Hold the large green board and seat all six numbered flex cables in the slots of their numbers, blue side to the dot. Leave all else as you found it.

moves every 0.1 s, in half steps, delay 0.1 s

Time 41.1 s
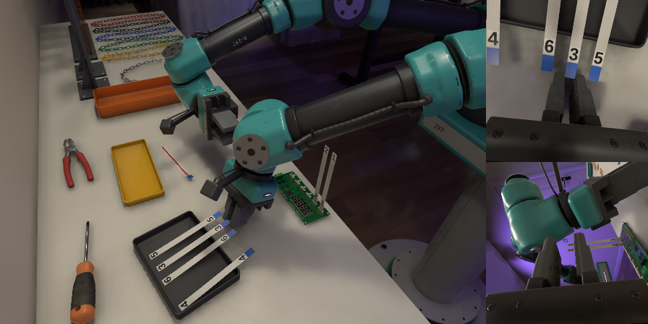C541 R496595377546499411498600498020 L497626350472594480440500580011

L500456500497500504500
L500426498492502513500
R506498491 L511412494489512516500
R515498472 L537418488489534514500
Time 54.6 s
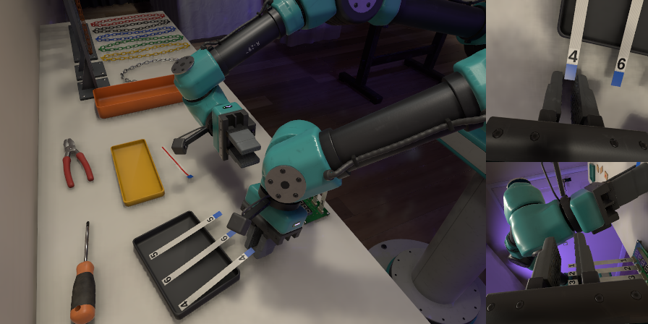C541 R504594361545499411498600498020 L508626334474594479438500578015

L500500500500500500497
hold
L500498500
L500484500
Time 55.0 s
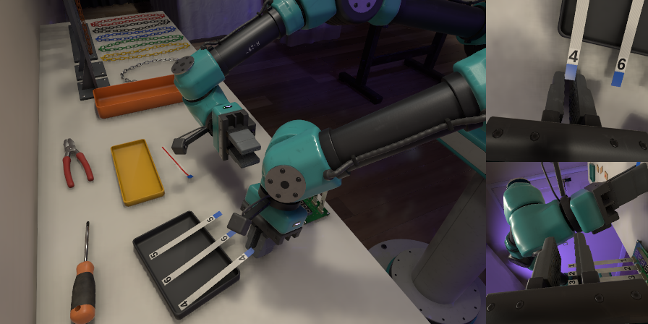C541 R504594361545499411498600498020 L508626334474594479438500578011

L500466500500500502500
L500436500492502511500
L502416502487506518500
L512414514489526516500
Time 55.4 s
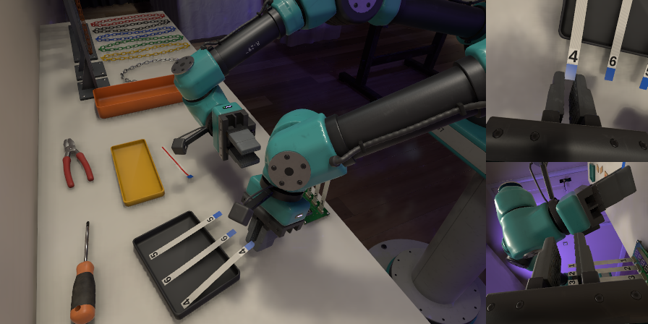C541 R504594361545499411498600498020 L508616334468592475439500579011

R501500496 L524430527494548509500
R506500487 L530448534497556506500
R511500474 L529466532500554502500
R515500464 L526478527500546500500
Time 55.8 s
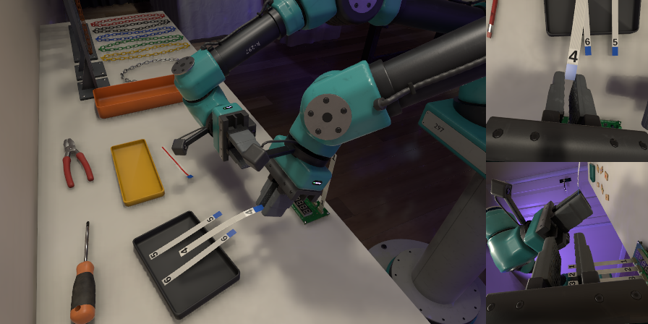C541 R505594359545499411498600498020 L513602340455588485468500595011

R517500460 L520482522500538500500
R510500465 L515488517500528498500
R504500466 L510492510502518498500
R502500466 L505498505502510500500
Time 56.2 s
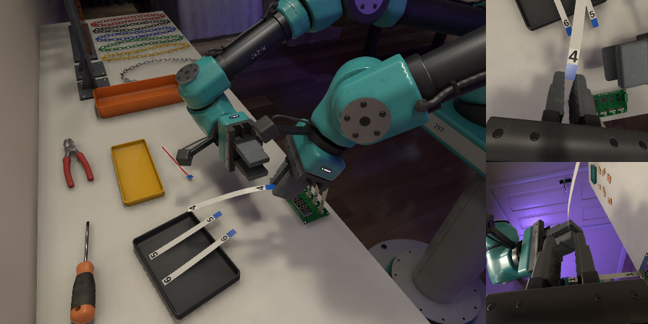C541 R508594352545499411498600498020 L517599344453588495491501600011

R503500464 L500500500
R502500468
R500500476
R500500488
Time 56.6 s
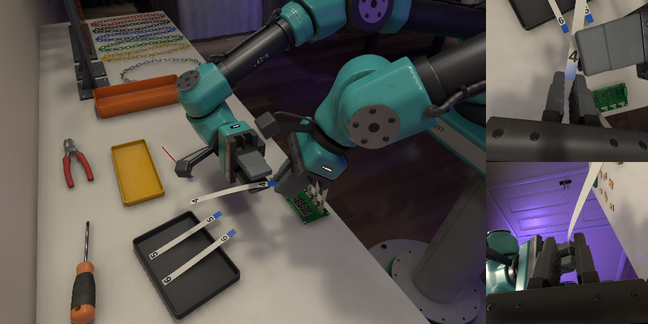C541 R508594344546499411498600498020 L517598344452588498496500600011

hold
hold
hold
R500500500500500500480
hold
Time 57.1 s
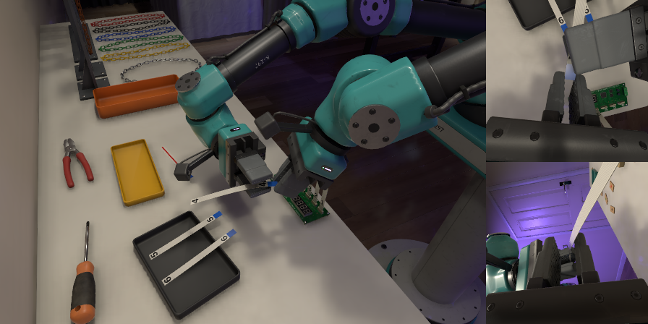C541 R508594343545499411498600498020 L517598344452588498496500600011

hold
hold
hold
hold
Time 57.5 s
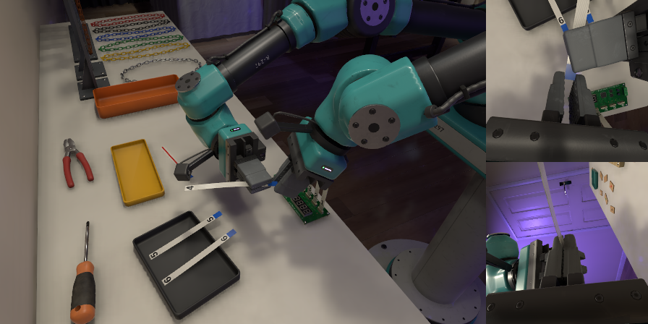C541 R508594342545499411498600498000 L517598344452588498496500600011

hold
L500500500500500500496
L500500500500500500508
hold
hold
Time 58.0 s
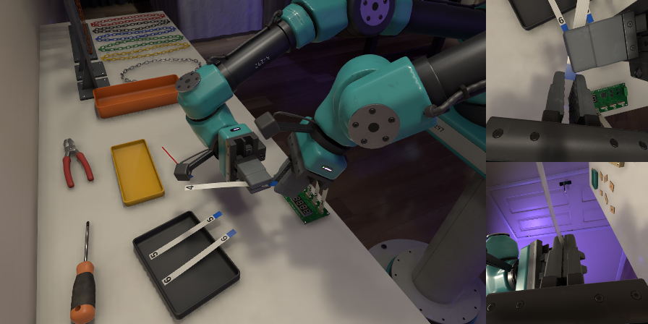C541 R508594342545499411498600498000 L517598344452588498496500600011

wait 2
L502500500500500500540
L504500501500500500540
L510500500500500500540
R500502502500500502500 L514502499498502502540
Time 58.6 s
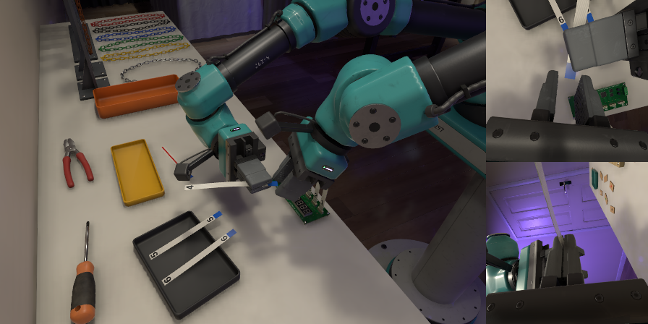C541 R508594342545499411498600498000 L518598344452588498496500600028

R504506511498498510500 L518508493490510510540
R508510522494496519500 L519512485478518518540
R514514535492494531500 L524518480483526527539
R519522552489490547500 L532526479502536533500
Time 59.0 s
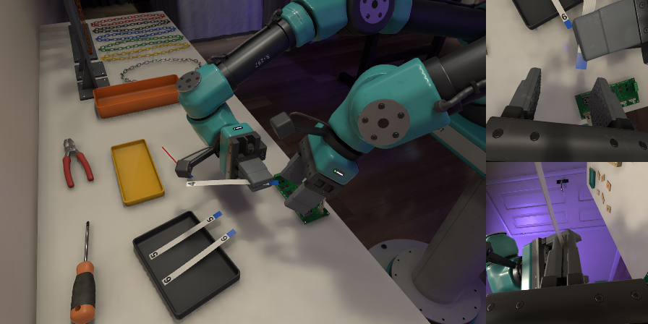C541 R509595345547501412491599496000 L521600343446584494502508600064

R525528564485488560500 L540532479520542536500
R526532570484486566500 L544532482529544540500
R525530566487486563500 L541530489526544535500
R523526553488488553500 L530528501516542523500
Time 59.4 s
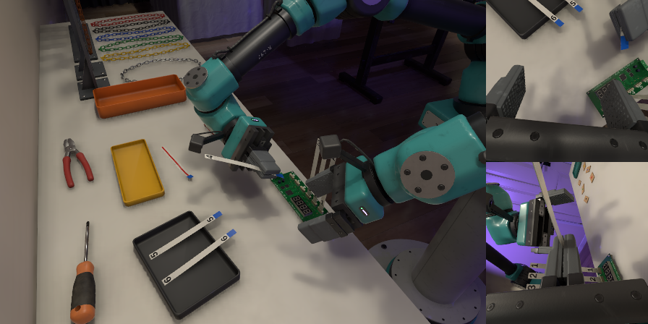C541 R514601358551512415452586484000 L529606338427565521530503595094

R523522543489490547500 L522526514506544511500
R524522537489490547500 L517526519501548506500
R530524536488488553500 L516528525500554502500
R535528531488488555500 L513528529496556497500
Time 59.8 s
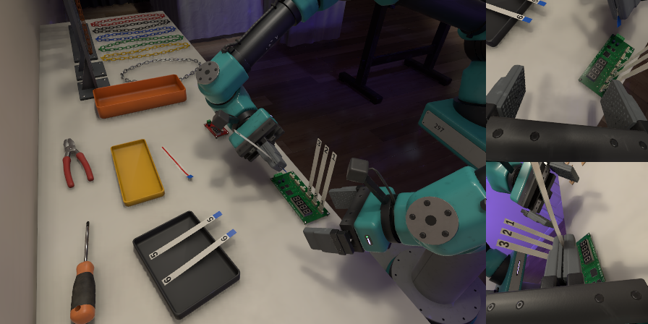C541 R519606368550524417425560473000 L535611341432554550560501580094

R538526525486488556500 L511526530491556492500
R538526517486488554500 L509526530490550490500
R532522512489490547500 L506526534491532492500
R527518509493492537500 L502528535495516495500
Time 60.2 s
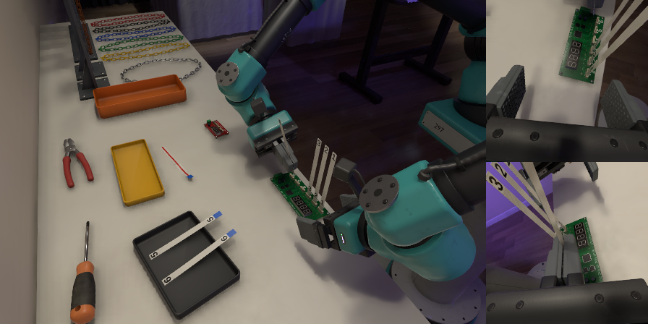C541 R527612373544535418411522461000 L538617347460559570587501550094

R519512506495494526500 L500524533
R513508504497496516500 L500516522
R508504503499498508500 L502508513
R502500500
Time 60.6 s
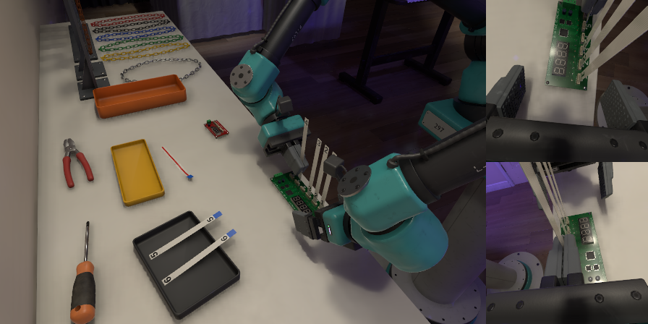C541 R532615375540541418410501457000 L538622353466561571590500544094

hold
hold
R504508489 L494512511500502500460
R508516479 L490524521500502500460
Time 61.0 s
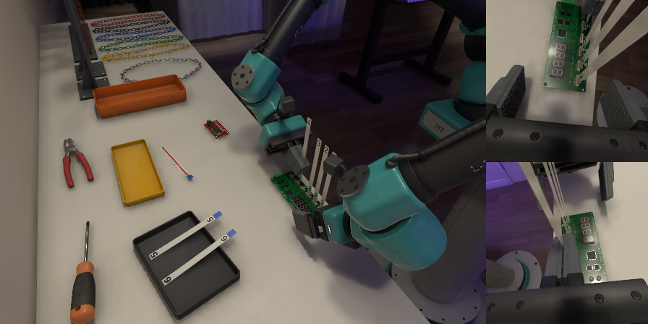C541 R532615375540541418410500457000 L538623354466561571590500544094

R507520483 L493520517500502500460
R506514491 L497506506500500500460
R503508496 L498500500500500500465
hold
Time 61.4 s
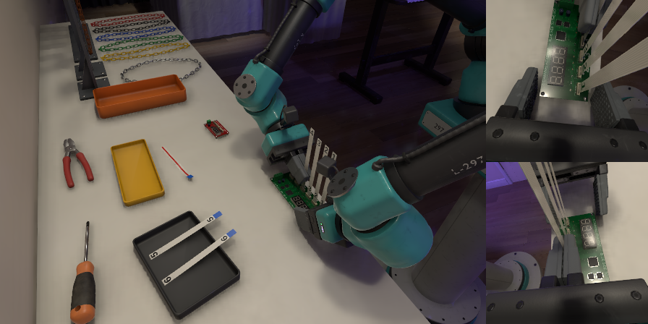C541 R534619371540541418410500456000 L537626357467562571591500542062

L500500500
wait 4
R500502500
R500506500
R500508500
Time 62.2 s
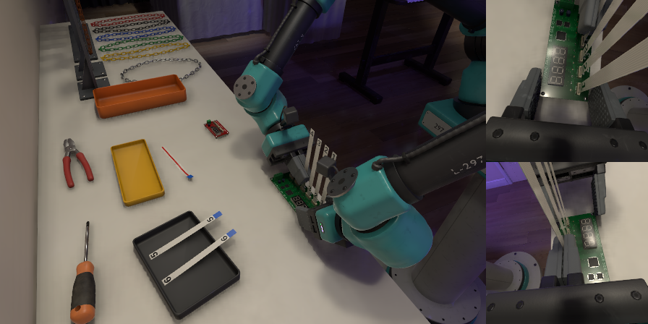C541 R534620371540541418410500456000 L537626357467561572591500542059

hold
hold
hold
R500504500
R500508500
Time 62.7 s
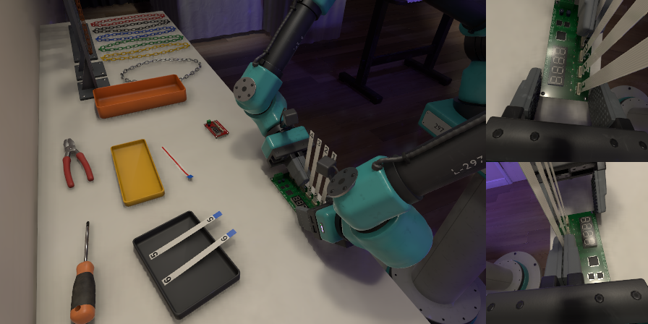C541 R534620371540541418410500457000 L537626357467561572591500542059

R500510500
R500510500
R500508500
R500504500
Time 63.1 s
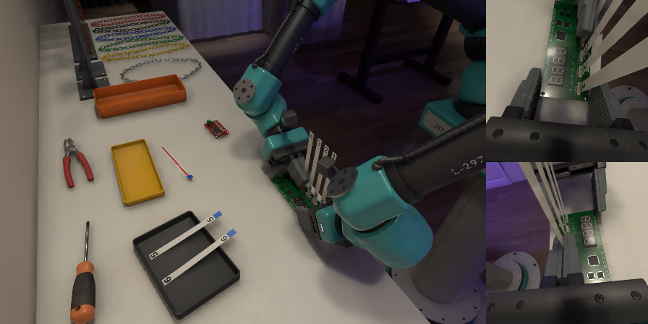C541 R534621371540541418410500456000 L537626357467561572591500542059

R500502500
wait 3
R500502500500500502510 L500500500500500500510
R500502500500500502508
hold
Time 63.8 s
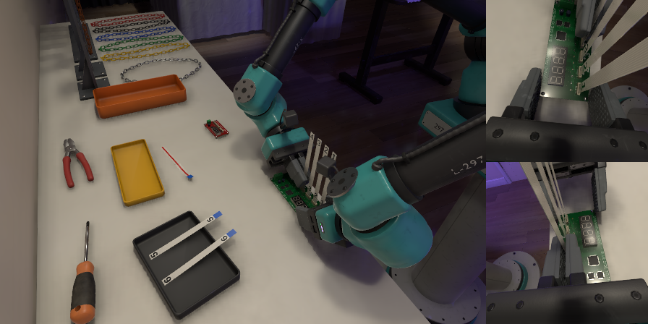C541 R534621371540541418410500456008 L537626357467561572591500542063

hold
R497498506 L503498494
R493496515 L507492485
R487492524 L510486477
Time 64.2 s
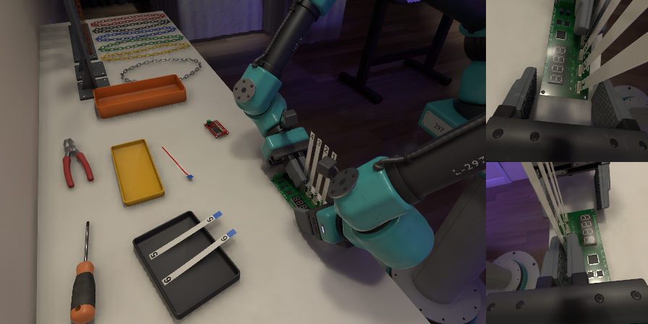C541 R533621373539541418410500456006 L537625356467561572591500542069

R484490530 L513484472
R487490526 L513488476
R494496513 L506494487
hold
